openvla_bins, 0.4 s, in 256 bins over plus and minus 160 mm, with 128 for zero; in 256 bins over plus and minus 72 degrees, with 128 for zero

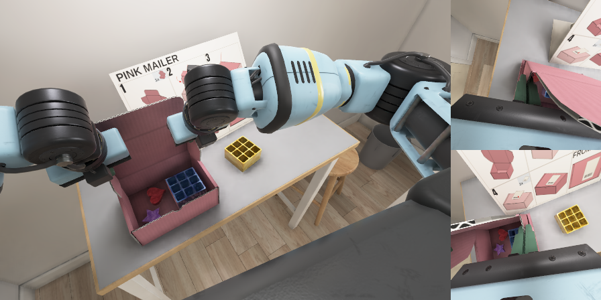R -75 -32 513, -26 20 94, 88 -36 32, 2. L -242 44 453, -21 34 92, 84 -41 35, 2. Base. Camera 1363, 0 -66 -76

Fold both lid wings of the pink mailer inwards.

141 159 132 161 114 140 1 142 160 131 160 113 142 0 128 128 128
